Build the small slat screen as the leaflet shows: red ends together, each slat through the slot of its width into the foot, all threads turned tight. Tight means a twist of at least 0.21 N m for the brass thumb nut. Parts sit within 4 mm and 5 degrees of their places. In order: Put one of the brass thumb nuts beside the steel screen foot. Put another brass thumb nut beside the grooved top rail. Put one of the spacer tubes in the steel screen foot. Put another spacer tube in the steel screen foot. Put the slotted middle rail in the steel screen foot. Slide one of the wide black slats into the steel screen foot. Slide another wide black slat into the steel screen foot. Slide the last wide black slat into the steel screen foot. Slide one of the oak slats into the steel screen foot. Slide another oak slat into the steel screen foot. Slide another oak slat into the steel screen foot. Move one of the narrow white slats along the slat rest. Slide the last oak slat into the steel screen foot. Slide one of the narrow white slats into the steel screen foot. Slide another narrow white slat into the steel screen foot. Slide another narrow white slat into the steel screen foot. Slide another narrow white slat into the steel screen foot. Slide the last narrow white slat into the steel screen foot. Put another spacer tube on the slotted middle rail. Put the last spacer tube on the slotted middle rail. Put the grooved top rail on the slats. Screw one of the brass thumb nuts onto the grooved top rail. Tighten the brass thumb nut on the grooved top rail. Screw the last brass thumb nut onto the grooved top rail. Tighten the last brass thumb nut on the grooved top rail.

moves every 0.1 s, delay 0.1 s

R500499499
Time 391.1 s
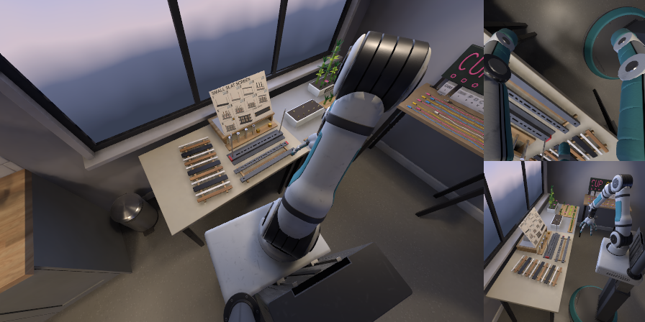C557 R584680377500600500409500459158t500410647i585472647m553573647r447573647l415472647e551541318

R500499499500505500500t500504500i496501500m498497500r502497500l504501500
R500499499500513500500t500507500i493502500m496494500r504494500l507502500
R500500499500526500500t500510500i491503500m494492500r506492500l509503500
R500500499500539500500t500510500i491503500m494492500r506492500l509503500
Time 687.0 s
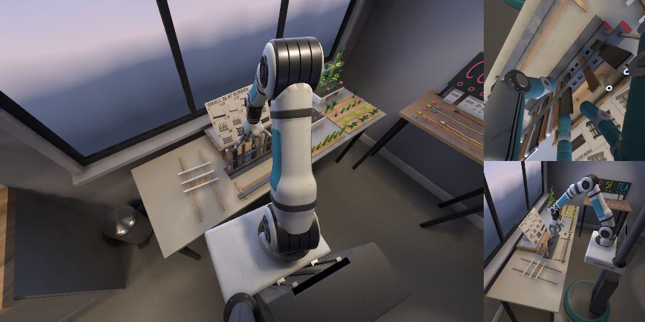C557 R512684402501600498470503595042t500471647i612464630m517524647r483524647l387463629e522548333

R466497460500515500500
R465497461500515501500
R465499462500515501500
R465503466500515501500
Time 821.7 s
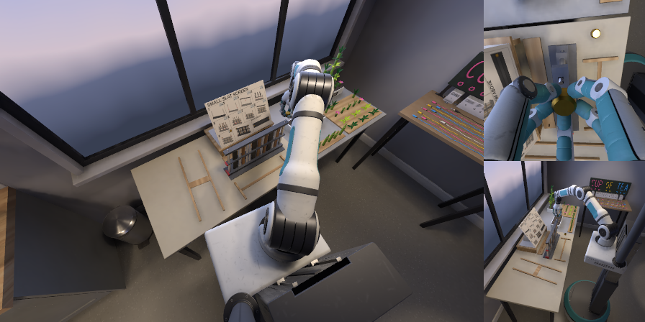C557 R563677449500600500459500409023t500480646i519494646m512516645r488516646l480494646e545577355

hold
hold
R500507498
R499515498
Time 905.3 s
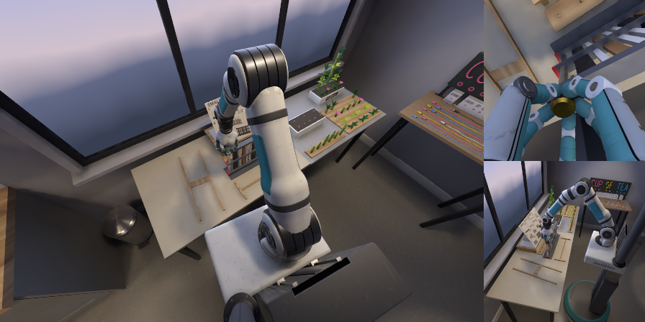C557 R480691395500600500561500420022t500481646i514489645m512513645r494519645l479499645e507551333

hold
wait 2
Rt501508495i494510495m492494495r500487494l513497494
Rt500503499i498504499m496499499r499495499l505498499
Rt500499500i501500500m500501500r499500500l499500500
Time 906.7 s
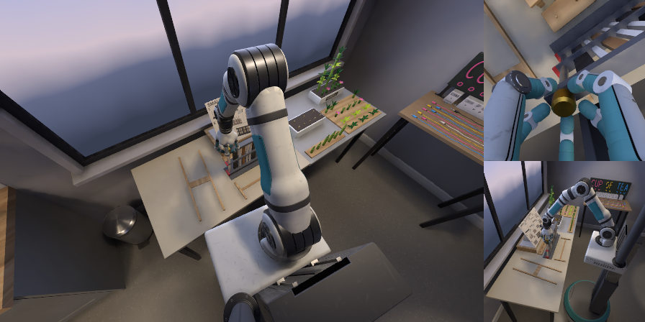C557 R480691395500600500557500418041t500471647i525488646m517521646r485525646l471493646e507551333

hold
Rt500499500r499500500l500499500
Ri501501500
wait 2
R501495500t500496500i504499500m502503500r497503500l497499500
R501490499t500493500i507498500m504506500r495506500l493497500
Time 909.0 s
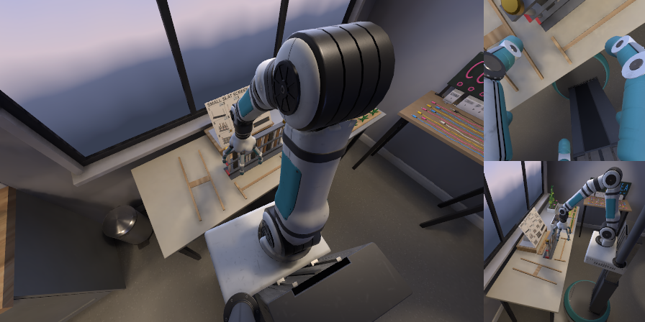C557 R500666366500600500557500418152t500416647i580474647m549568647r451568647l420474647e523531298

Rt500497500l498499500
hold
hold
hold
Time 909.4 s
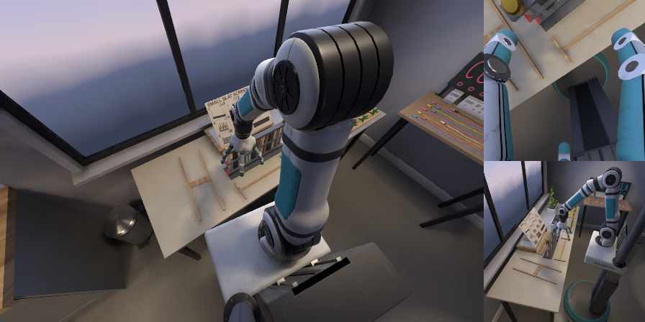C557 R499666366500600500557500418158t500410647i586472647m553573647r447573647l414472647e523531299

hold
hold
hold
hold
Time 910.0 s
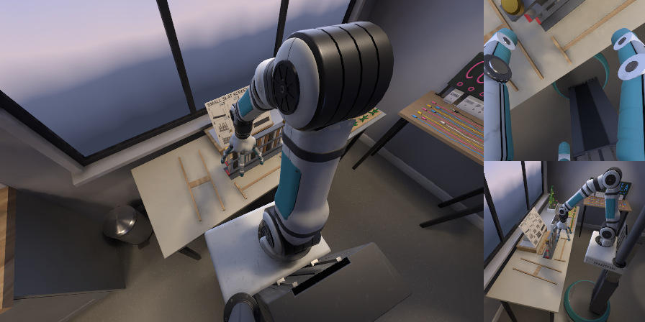C557 R499666366500600500557500418158t500410647i586472647m553573647r447572647l415472647e523531299

done
